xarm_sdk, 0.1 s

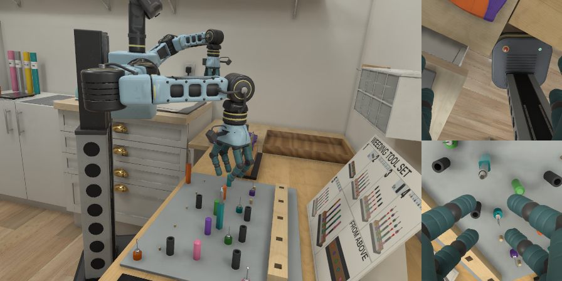R 300 -503 161, 1 1 -100, -55 84 0, 26, tips 19 -21 131, 19 21 131, -19 20 131, -19 -21 131. L 393 223 299, 0 0 -100, 0 -100 0, 112, tips 19 66 131, 19 -66 131, -19 -66 131, -19 66 131. Base. Camera 83 -1197 466, 21 93 -29, 98 -20 6
right.set_servo_cartesian([300.4, -503.2, 160.7, 179.9, 0.5, -146.8])
right.set_gripper_position(199)
right.move_thumb(18.6, -21.0, 130.7)
right.move_index(18.6, 21.3, 131.0)
right.move_middle(-18.6, 20.4, 131.1)
right.move_ring(-18.6, -20.9, 130.8)
left.set_servo_cartesian([392.8, 223.4, 299.3, 180.0, 0.1, 0.0])
left.set_gripper_position(850)
left.move_thumb(18.6, 66.1, 131.0)
left.move_index(18.6, -66.1, 131.0)
left.move_middle(-18.6, -66.1, 131.0)
left.move_ring(-18.6, 66.1, 131.0)
base.move(0.0, 0.0, 0.0)

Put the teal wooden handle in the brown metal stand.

right.set_servo_cartesian([290.6, -518.7, 154.7, 180.2, 0.0, -143.9])
right.set_gripper_position(202)
right.move_thumb(18.6, -21.7, 130.7)
right.move_index(18.6, 22.2, 130.9)
right.move_middle(-18.6, 20.0, 130.5)
right.move_ring(-18.6, -21.2, 130.7)
left.set_servo_cartesian([393.0, 223.5, 299.1, 180.0, 0.1, 0.0])
base.move(-0.1, 0.0, 0.0)
